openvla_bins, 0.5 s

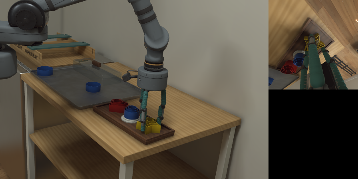R 48 119 1177, -8 94 34, 53 32 -78, 59. Camera 1397, 8 -94 -34

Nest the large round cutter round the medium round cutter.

128 128 128 129 128 128 164
